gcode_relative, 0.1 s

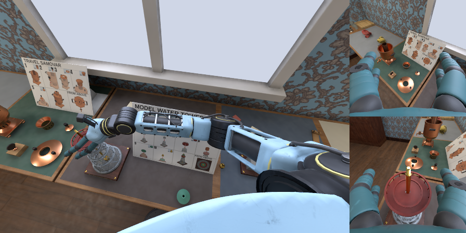R 458 235 262, 25 86 -44, 96 -27 2, 112, tips 19 -68 130, 19 67 130, -19 68 130, -19 -68 130. L 470 501 509, 91 16 -38, 17 -98 0, 112, tips 19 66 131, 19 -66 131, -19 -66 131, -19 66 131. Base. Head -18 54. Camera 122 -20 723, 56 -18 -81, -31 -95 0

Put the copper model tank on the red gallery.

T1 G91 G1 X-1.3 Y-3.4 Z7.2
T1 M100 (thumb) 0.0 -2.3 -2.1
T1 M100 (index) 0.0 2.6 -1.8
T1 M100 (middle) 0.0 2.9 -2.1
T1 M100 (ring) 0.0 -2.6 -1.8
